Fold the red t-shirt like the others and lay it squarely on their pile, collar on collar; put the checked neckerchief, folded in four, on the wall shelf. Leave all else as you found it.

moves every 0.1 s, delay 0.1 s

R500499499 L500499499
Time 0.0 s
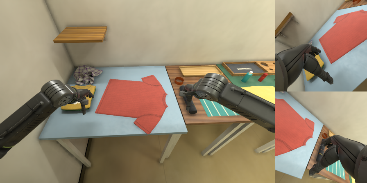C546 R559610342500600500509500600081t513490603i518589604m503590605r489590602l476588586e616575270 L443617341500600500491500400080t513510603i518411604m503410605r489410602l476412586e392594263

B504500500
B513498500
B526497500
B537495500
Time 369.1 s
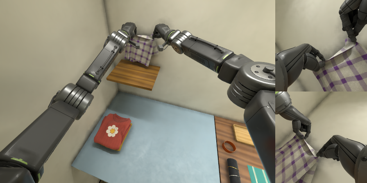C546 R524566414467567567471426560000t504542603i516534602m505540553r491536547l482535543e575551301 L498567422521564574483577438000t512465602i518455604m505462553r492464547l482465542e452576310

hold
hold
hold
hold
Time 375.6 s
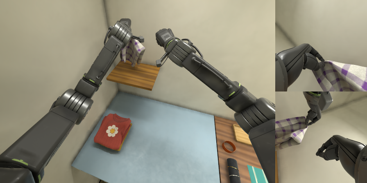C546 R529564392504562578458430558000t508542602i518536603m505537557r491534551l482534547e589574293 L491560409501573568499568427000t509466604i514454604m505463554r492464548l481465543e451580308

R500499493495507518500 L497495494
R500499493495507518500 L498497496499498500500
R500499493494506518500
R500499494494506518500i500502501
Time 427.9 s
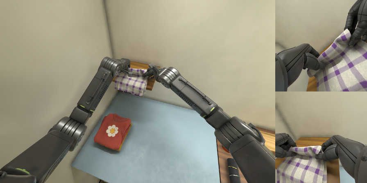C546 R513606385430564532540498592000t514530606i519543606m503541606r489539603l477539592e580591289 L489606393510593535473536411000t513469605i515457606m505462554r492465548l482465544e443601296

R507504517495499501500t500513496 L506503517495501501500e507473519
R507503516495499501500 L506503516495501501500e509474517
R506503515496499502500 L505503516496501502500
R506502514496499502500 L505503514496501502500
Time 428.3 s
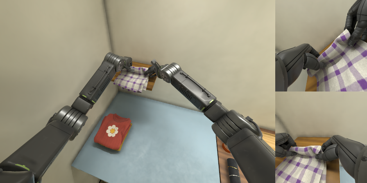C546 R515608391428564527539504592000t513530606i518544606m503541606r489539603l477539592e577587292 L491608399509595529471531409000t513469605i515457606m505462554r492465548l482465544e445593302

R506502513496499501500 L505502513496501501500
R505501511496500501500 L505502511496501501500
R504501509497500501500 L504501509
R503500505 L503500505
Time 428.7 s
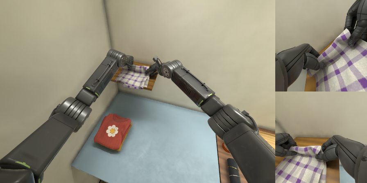C546 R517609396427564523537509592000t513530606i518543606m503541606r489539603l477539592e573584295 L493610404508597524470526408000t513469605i515457606m505462554r492465548l482465544e449586305

hold
hold
hold
hold
hold
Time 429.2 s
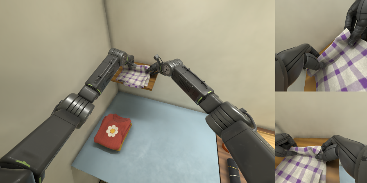C546 R518609398426564522537511592000t513530606i518543606m503541606r489539603l477539592e572582296 L494610406508597523469525408000t513469605i515457606m505462554r492465548l482465544e452584307

hold
R499500499
L499499497
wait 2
L500499498
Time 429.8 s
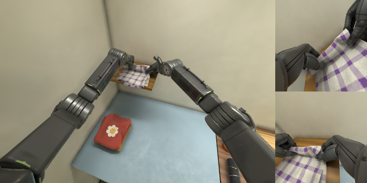C546 R518610398426564522537511592000t513530606i518543606m503541606r489539603l477539592e571582296 L493610406508597524469525408000t513469605i515457606m505462554r492465548l482465544e451584306

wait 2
R500499500501500499500 L501500500501500500500
R501499503 L501500502503500499500
R502499506502500499500 L502500505505500499500
R502499508503500499500 L502501507506500498500
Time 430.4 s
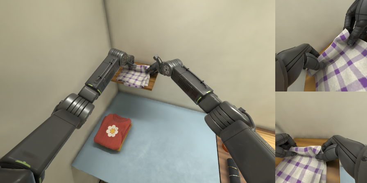C546 R518610399427564523537510592000t513530606i518543606m503541606r489539603l477539592e570582297 L494610406508597524470526408000t513469605i515457606m505462554r492465548l482465544e452584306

R502499508504500499500 L502501508507500498500
R503499508504500499500 L502501508507500497500
R503499507503500499500 L502501508506500498500
R502498506503500499500 L502501506506500498500
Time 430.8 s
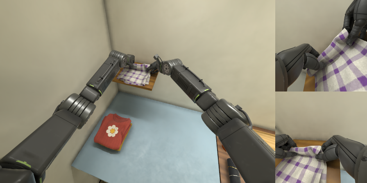C546 R518610402427564525537507593000t513530606i518543606m503541606r489539603l477539592e568580298 L495611410510595531470532410000t513469605i515457606m505462554r492465548l482465544e453584306

R502498504 L501500504
hold
hold
hold
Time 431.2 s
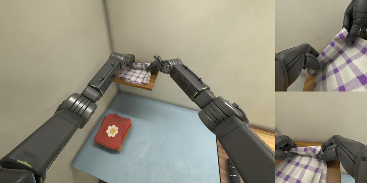C546 R519609404428564526537504593000t513530606i518543606m503541606r489539603l477539592e565579298 L495611412512593535471537412000t513469605i515457606m505462554r492465548l482465544e454584307

hold
hold
hold
R500499496
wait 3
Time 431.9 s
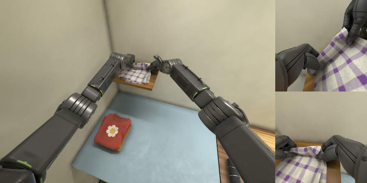C546 R519609404428564526537504593000t513530606i518543606m503541606r489539603l477539592e565579298 L495611412512593536471538412000t513469605i515457606m505462554r492465548l482465544e454584307

hold
R500498498501500500500t500510496i499495498m500498498r500502500l499502500 L500499498t500491497i500508497m500501501r500500501l500500501
R500498499502500499500t499501498i500504500m500507499r500507500l498510501 L501499499502500499500t500500499i499498500m500501504r500501503l501501503
R501498499t499490499i500515501m500520501r498520500l498519501 L501498500t500511499i498486500m500501506l500501503
R501498499503500499500t499486499i500519500m500520500r499521500l500521500 L501498501503500499500t500514500i498482500m500501507r500501506l500501505
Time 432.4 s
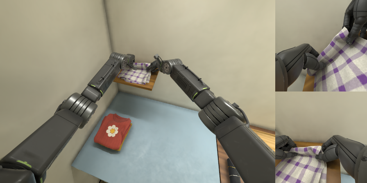C546 R519609404428564527537503593001t513530605i518544606m503543606r489541602l476542592e565579298 L495611412512593536471538412000t513469605i514456606m505463555r492465549l482466545e454584307

R502498499i499516499r500516500 L501498501t500514500m500500505
R501498500503500499500r501509499 L501498501503500499500t500507500m500500502l500501503
R501498500l501505499 L501498501m500500501
R501498500503500499500r501502500 L500498500503500499500
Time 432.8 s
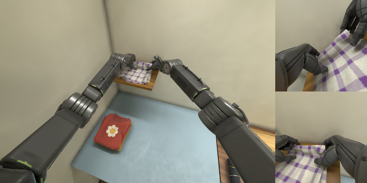C546 R520609405429564528537500593032t512517604i517562605m503562606r489561602l476562592e565579298 L496611413513591538471541413019t513482605i513439606m505464562r492466555l482467549e455583307

R502498499l501502500 L500498500503500499500
R502498499503501499500 L501498500503500499500
R502498499503501499500 L501498501
R501498499 L501498501502500499500
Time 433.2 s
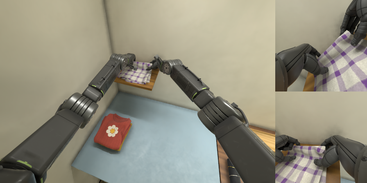C546 R520609406429564530537498593034t512516604i517563605m503563606r490563602l477565592e565579298 L496610414514590541471543415019t513483605i513438606m505464562r492466555l482467550e455583307

R501498499502500500500
R500498498
L500498497501499500500
L500498497
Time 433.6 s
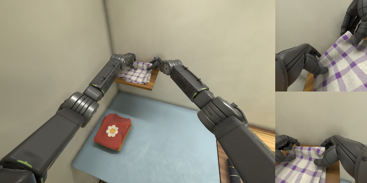C546 R521609407430564532538495593034t512516604i517563605m503563606r490563602l477565592e565579298 L496610415514589542472545415019t513483605i513438606m505464562r492466555l482467550e456583307

hold
hold
hold
R501496498t500494500i500505500m500506499r500505500l500505500 L501496498t500504500i500496500
R501494498501500499500r500506500l500506500 L501494499501501500500t500507500i500493500
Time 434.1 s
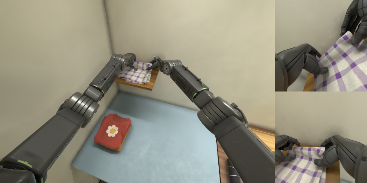C546 R521609407430563532538495593034t512516604i517563605m503563606r490563602l477565592e565579298 L496610415514589543472545415019t513483605i513438606m505464562r492466555l482467550e456583307

R502491498 L501491499502501499500
R502489498502500499500 L501490500
R502487498 L501488499502500499500
R502485497502500500500 L501486499502500500500
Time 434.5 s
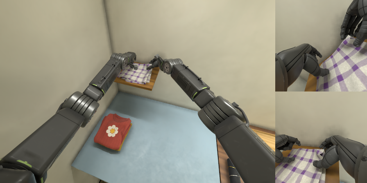C546 R521607407430564532538494592045t512510604i517568605m503568605r490569602l477571592e565579299 L497608416515588544472547416029t513489605i513432606m505464562r492466555l482467550e456582307

R503484497502500499500 L500485498503500500500
R503483496503500499500e509494500 L500483498503500499500
R503481495504501499500 L499482498503499499500
R503480494504502499500 L499480497503499499500
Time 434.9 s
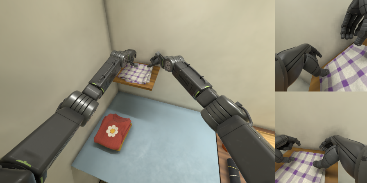C546 R522602407431564534537492592045t512510604i517568605m503568605r490569602l477571592e567578299 L497604417515587546472549417029t513490605i513431606m505464562r492466555l482467550e455582307

R503478492505503499500 L498478496504499499500
R503478490505503499500 L497477494504499499500
R502481488506504499500 L496478492504499498500
R502485486506505498500 L496481491504498498500
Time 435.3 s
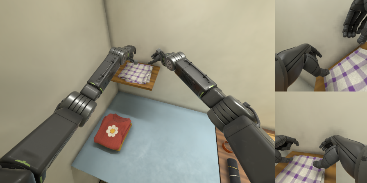C546 R523596406433563539540486591045t512510604i517568605m503568605r490569602l477571592e572578298 L496597416516585550474552419029t513490605i513431606m505464562r492466555l482467550e454583307

R500489482506506498500 L495485488504498499500
R499492479506507498500 L493487485503498499500
R498494475506507498500 L492488481503498499500
R497495472506507498500 L490490478503498499500
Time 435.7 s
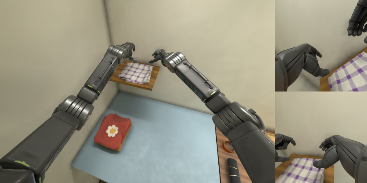C546 R524592402437562547545480587045t512510604i517568605m503569605r490569602l477571592e577582295 L495592414516583554476556421029t513490605i513431606m505464562r492466555l482467550e450586305

R496496469506507497500e509520486 L489491476503497499500e480516490
R495496466506507497500 L488492474e478515489
R495497465505507497500 L488494472502498499500e478515488
R494498464505506498500 L487495471502498499500
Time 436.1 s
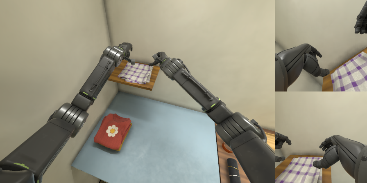C546 R523590393443560556551473582045t512510604i517568605m503569605r490569602l477571592e580589290 L492589407515581557479559422029t513490605i513431606m505464562r492466555l482467550e445592302

R494499465504506498500 L488497471
R494499465504505499500 L488497472502499500500
R494499468504504499500 L489498474502499500500
R494500471503504499500 L490499477502499500500
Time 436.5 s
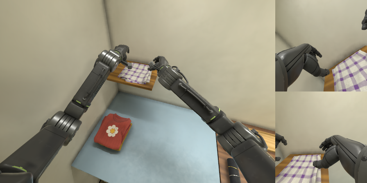C546 R522590383448558563556468576045t512510604i517568605m503569605r490569602l477571592e582596285 L488588398515580559481560423029t513490605i513431606m505464562r492466555l482467550e438598297

R496500480 L493499484
hold
hold
hold
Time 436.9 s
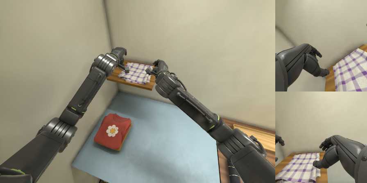C546 R521590376451557566559465573045t512510604i517568605m503569605r490569602l477571592e582599283 L485587393514579560482562424029t513490605i513431606m505464562r492466555l482467550e435601294

hold
hold
hold
hold
R500500499
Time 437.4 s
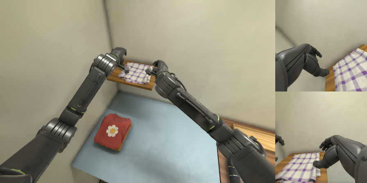C546 R520590376451557566558465573045t512510604i517568605m503569605r490569602l477571592e582599282 L485587393514579560482562423029t513490605i513431606m505464562r492466555l482467550e435601294

hold
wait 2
L501501494501499499500
L501503490503499499500
L502505487504498499500
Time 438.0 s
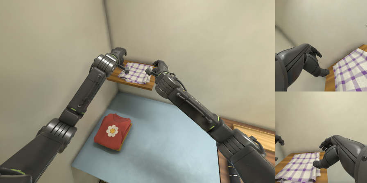C546 R520590376451557566558465573045t512510604i517568605m503569605r490569602l477571592e582599282 L485588392514578560482562424029t513490605i513431606m505464562r492466555l482467550e435601294

L502506485505498499500
L503509484506497499500
R500499499 L503511483507497499500
L503513483507497499500
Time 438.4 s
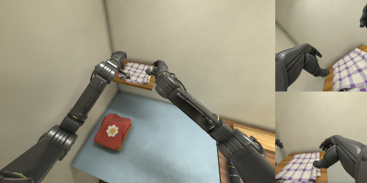C546 R520590376451557566558465573045t512510604i517568605m503569605r490569602l477571592e582599282 L486590388513575565485566427029t513490605i513431606m505464562r492466555l482467550e435606290

L503514484507497499500
L503516486508497499500
L502518488508497499500
L502519490508497498500
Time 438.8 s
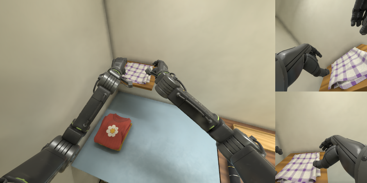C546 R520590376451557566558465573045t512510604i517568605m503569605r490569602l477571592e582599282 L486594384512570570487572431030t513490605i513431606m505464562r492466555l482467550e437612283

L501520492507497498500
L501521494507498499500e511514481
L501522496506498499500e507510485
L500521497506498499500e505508488
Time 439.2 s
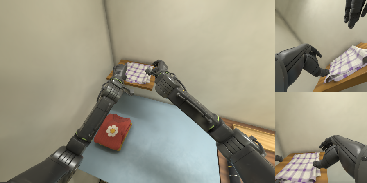C546 R520590376451557566558465573045t512510604i517568605m503569605r490569602l477571592e582599283 L487601382511563577491578438030t513490605i513431606m505464562r492466555l482467550e440618276

L501520499505499499500e505505491
L501516505e503501499
L502513510e500496507
L501508509e499495509
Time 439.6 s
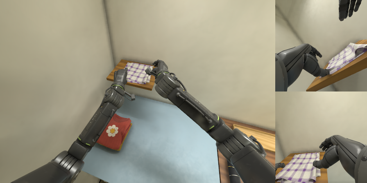C546 R520590376451557566558465573045t512510604i517568605m503569605r490569602l477571592e582599283 L487607383511559580493581442030t513490605i513431606m505464562r492466555l482467550e442620272

Le499496507
hold
hold
L500500499
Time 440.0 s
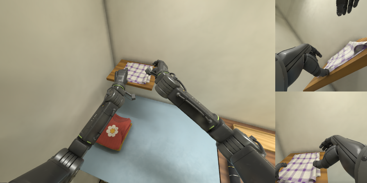C546 R520590376451557566558465573045t512510604i517568605m503569605r490569602l477571592e582599283 L487609385511559580492581442029t513489605i513431606m505464562r492466555l482467550e441619274

Lt500502500
R499500501500500499500 L500499500
R497500504500499498500 L500499501
R495500507500499497500e497493507 L500499502
R494501510500498497500 L500499503
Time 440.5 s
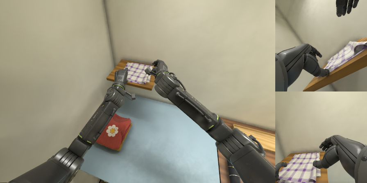C546 R520590377451558566558465574045t512510604i517568605m503569605r490569602l477571592e581599283 L487609385511559580492581442029t513489605i513431606m505464562r492466555l482467550e441619274

R492503512500498496500 L500498503t500502500
R492505513500498496500 L500498503
R491507514500498495500 L500499503t499503500
R490510514500498495500 L500501502e500497505
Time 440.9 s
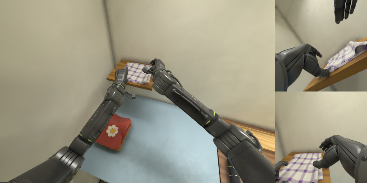C546 R518592381453560565555462575045t512510604i517568605m503569605r490569602l477571592e580597286 L488608387511559580492581442030t513490604i513431606m505464562r492466555l482467550e442618275

R489513514499498495500 L501502501e498497505
R489514514499498495500 L500504501t500502500e496496505
R489516514499497495500 Le497497505
R489517514500497495500
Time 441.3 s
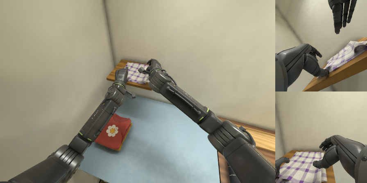C546 R514596386454563563551460576045t512510604i517568605m503569605r490569602l477571592e575596288 L488609387511559580493581442028t512488604i513431606m505464562r492466555l482467550e441618277

R489519513500498495500 Lt500505500
R489519512500498496500
R489520511500499497500 Lt500507500
R490522509500499498500
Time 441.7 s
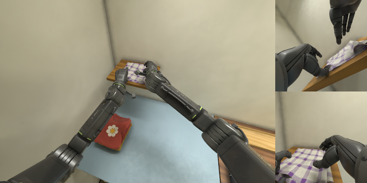C546 R511602391456565562546458578045t512510604i517568605m503569605r490569602l477571592e571595290 L488609388511559580493581442027t512487604i513431606m505464562r492466555l482467550e440617277

R492523507 Lt500508500
R495522504
R498517501 Lt500509500
R502511499e499501500
